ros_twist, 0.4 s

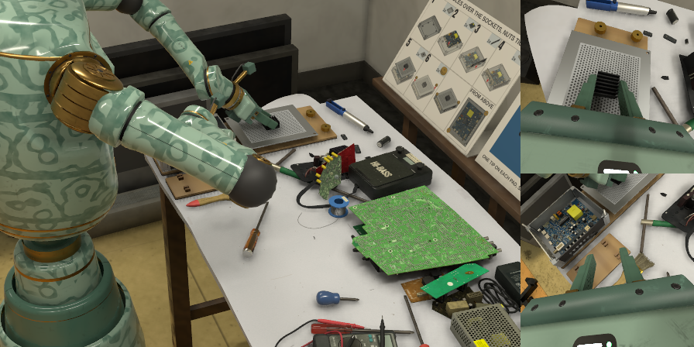R 395 -3 119, 44 57 -69, 79 -61 1, 40. L 611 179 43, 75 -5 -66, -6 -100 1, 36. Base. Camera -199 -1526 1159, 35 75 -56, 91 -42 0

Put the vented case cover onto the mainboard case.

right_twist: {linear: {x: 0.000, y: 0.000, z: 0.000}, angular: {x: 0.00, y: 0.00, z: 0.00}}
right_gripper: {position: 0.040}
left_twist: {linear: {x: -0.035, y: 0.002, z: 0.117}, angular: {x: 0.00, y: 0.00, z: 0.00}}
left_gripper: {position: 0.025}
cmd_vel: {linear: {x: 0.000, y: 0.000}, angular: {z: 0.000}}
